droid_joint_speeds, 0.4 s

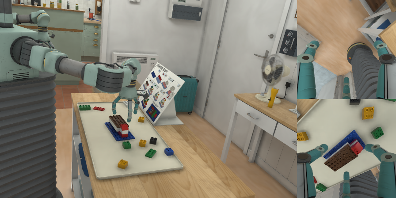R joints 77 78 -82 113 -128 106 4, 390 -436 113, -1 0 -100, -100 5 1, 104, tips 0 -60 147, 52 30 147, -52 30 147. L joints 105 72 -94 109 -124 122 -49, 416 407 230, 0 0 -100, 71 -71 0, 142, tips 0 82 147, 71 -41 147, -71 -41 147. Torso joints 362. Base. Camera -472 -1247 648, 73 58 -35, 65 -75 12

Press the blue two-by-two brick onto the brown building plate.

[0.03, 0.13, -0.03, -0.50, 0.10, -0.08, -1.29, 0.26, 0.000, 0.000, 0.000, 0.000, 0.000, 0.000, 0.000, 0.000, 0.000, 0.00, 0.00, 0.00, 0.00, 0.00, 0.00, 0.00, 0.00, 0.000, 0.000, 0.000, 0.000, 0.000, 0.000, 0.000, 0.000, 0.000, 0.000, 0.000, 0.000, 0.000]
